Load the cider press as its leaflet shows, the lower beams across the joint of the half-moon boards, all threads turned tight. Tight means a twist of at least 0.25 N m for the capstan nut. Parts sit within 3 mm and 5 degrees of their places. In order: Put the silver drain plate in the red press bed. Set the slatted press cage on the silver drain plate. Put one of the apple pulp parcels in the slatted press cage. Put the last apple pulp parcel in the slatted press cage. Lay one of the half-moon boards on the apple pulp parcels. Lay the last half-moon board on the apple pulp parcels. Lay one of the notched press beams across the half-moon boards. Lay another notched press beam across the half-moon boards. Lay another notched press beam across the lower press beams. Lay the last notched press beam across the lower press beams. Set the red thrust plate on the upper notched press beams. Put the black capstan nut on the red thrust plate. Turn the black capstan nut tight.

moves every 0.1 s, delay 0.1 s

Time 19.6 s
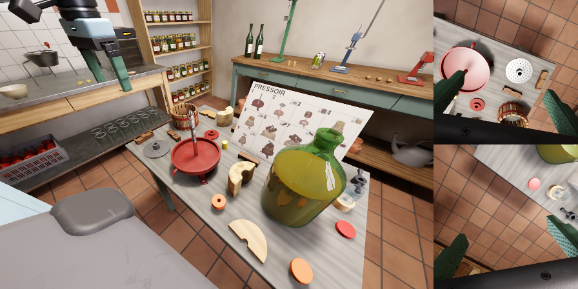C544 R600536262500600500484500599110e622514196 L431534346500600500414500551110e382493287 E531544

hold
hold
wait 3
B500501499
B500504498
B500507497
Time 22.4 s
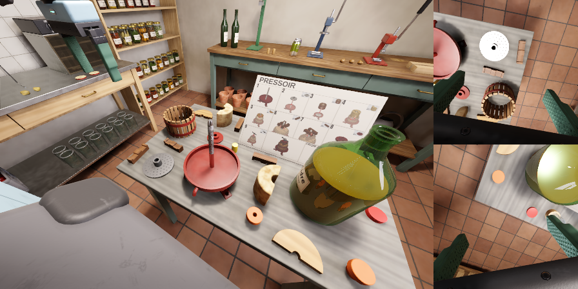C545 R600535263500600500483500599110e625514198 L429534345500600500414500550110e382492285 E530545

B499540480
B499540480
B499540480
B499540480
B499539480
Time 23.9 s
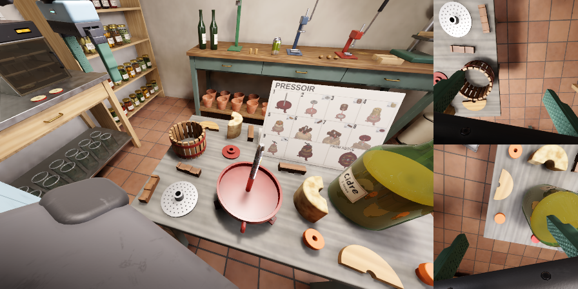C545 R600535263500600500483500599110e624514197 L429534345500600500414500551110e382492285 E530545

B499527487
B499525487
B499523488
B499521490
B500519491
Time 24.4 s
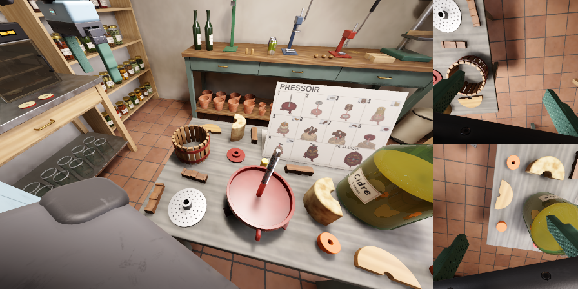C545 R600535263500600500483500599110e623514197 L429534345500600500414500550110e381492286 E530545

B500516492
B500514493
B499512494
B499509495
B500507497
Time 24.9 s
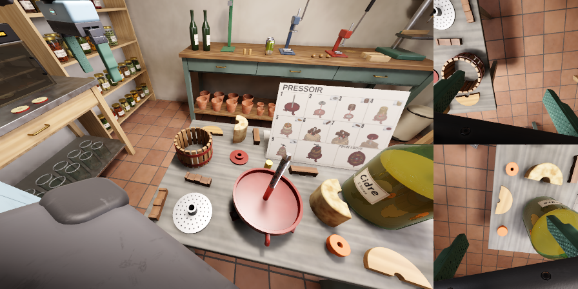C545 R600535263500600500483500599110e623514197 L429534345500600500414500551110e381492286 E530545

B500504498
hold
hold
hold
hold
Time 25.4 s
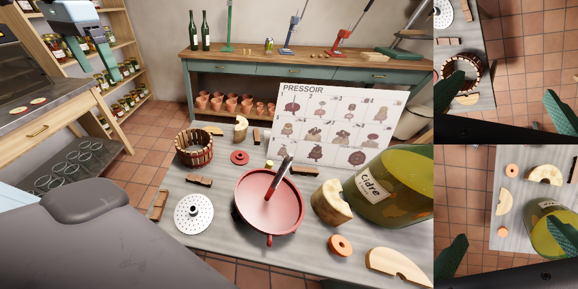C545 R600535263500600500483500599110e623514198 L429534345500600500414500550110e381492287 E530545

hold
hold
L499500499
L498500499500499499500
L496501499499497498500
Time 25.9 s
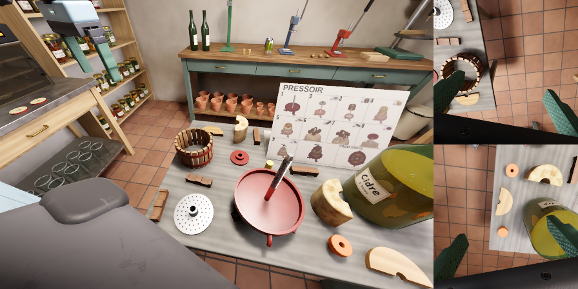C545 R600535263500600500483500599110e623514197 L429534345501600500413501550110e381493286 E530545

L494502498499496498500
L492503497499496497500
L491503497499495496500
L491504496498494495500
L491505495497493495500
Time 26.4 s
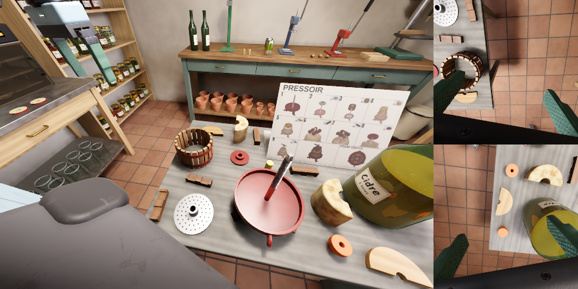C545 R600535263500600500483500599110e623514197 L425536344508600498409508542110e376498284 E530545

L490507495497493495500
L491508494497493494500
L492509494496493493500
L494510494495493492500e487524500
L496511494495493492500e487527501
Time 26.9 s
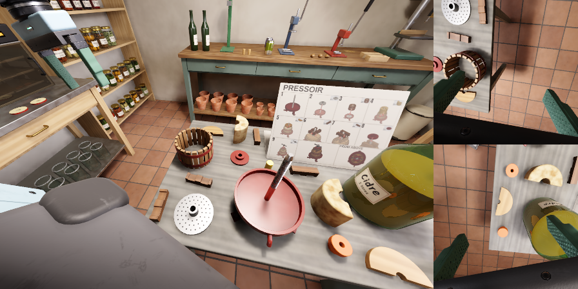C545 R600535263500600500483500599110e623514197 L420540341521597492407522528110e368508283 E530545

L499512494495494493500e489527502
L502512494494495493500e491528504
L506513495493496492500e494528507
L510512495493497492500e496528509
L513511495493498493500e499529513
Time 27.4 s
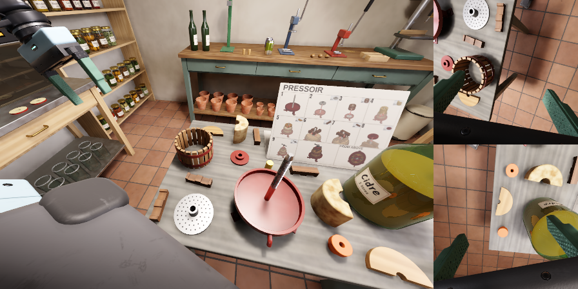C545 R600535263500600500483500599110e623514197 L423547337536592484409539516110e364523285 E530545

L516510494492499494500e501528514
L520509494492500495500e504526516
L523506495493501495500e507524519
L526504494493502496500e510521521
L528504493493504498500e514519523
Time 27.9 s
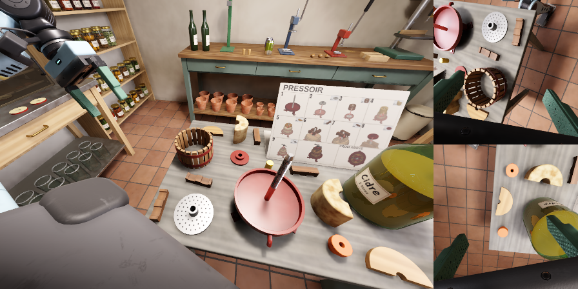C545 R600535263500600500483500599110e623514197 L434550334545585471413549510110e367537295 E530545

Re499499500 L530505491493506499500e516515524
L532505488492507500500e518512525
L534504485491508502500e519507525
L533505483492509503500e520502523
L530503482493509504500e520498521
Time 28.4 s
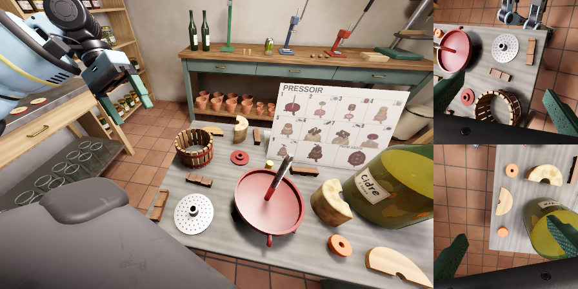C545 R600536263500600500483500599110e623514197 L451554327537580453414549515110e377543308 E530545

L527502481493509505500e520494520
L525501482495508507500e521491519
L522500482496507508500e521490517
Re500499499 L519500482497507509500e520487515
Re500501500 L516500483497507509500e519485513
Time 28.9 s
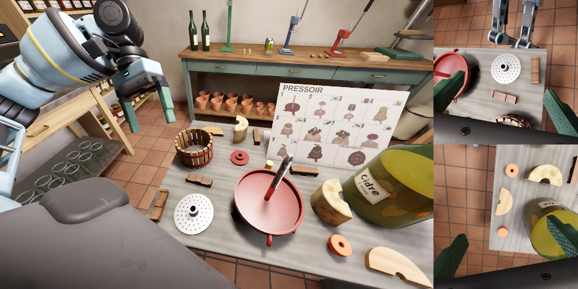C545 R600536263500600500483500599110e623514197 L464554317518579442411538524110e389538317 E530545

L513499484498506510500e518484510
L510499485499505510500e517481508
L508499486500504510500e515481506
L506499488501503510500e515482505
L505499490501502509500e514484504
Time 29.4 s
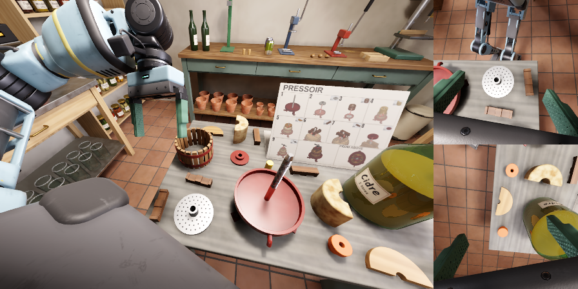C545 R600535263500600500483500599110e623513197 L469553309497580440407520532110e398527322 E530545

L503499491501502508500e511484502
L502499492502501508500e510485501
L501499493502501508500e509487501
L501499494501500507500e507488500
L500499496501500505500e505489499
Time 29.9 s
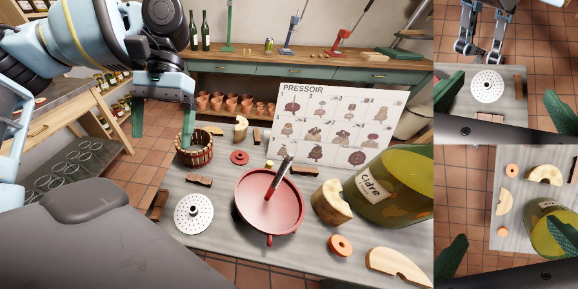C545 R600535263500600500483500599110e623513197 L470553304484580443406505534110e404520322 E530545

L499499497501500504500e504492499
L500499498501500503500e504495500
L500500499501500502500e503496500
Le501496499
hold
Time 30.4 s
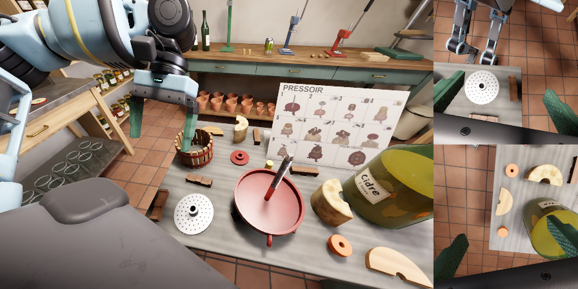C545 R600535263500600500483500599110e623513197 L470553303480580444406500534110e405516322 E530545

hold
hold
L505497495499500500500
L511497490499500500489
L516514486498499501500
L519534483496499501476
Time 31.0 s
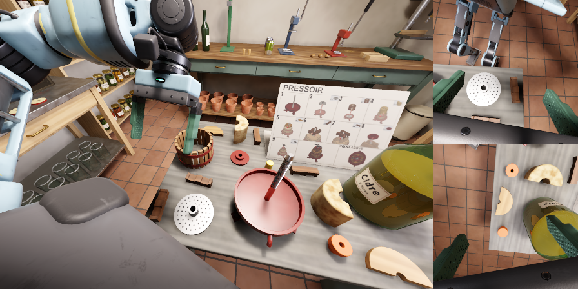C545 R600535263500600500483500599110e623513197 L473553300480580443406500534099e409516323 E530545

L517548485495499501500
L512555489495498502480e513520510
L508558492495498502500e511522509
L506558494495498501500e512528509
L504555497496498501500e509529508
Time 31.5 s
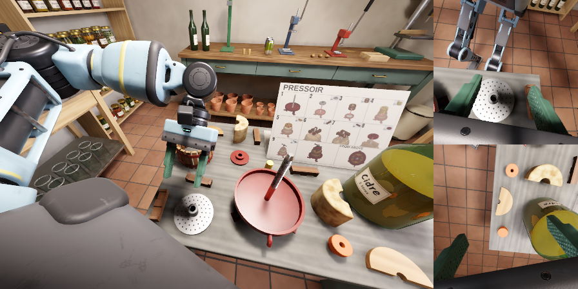C545 R600535263500600500483500599110e623513197 L481584293478572434405500531065e417528329 E530545

L502550498497499501500e510524506
L501538499498499500500e506516503
L500524500
L500512500500500499500
hold
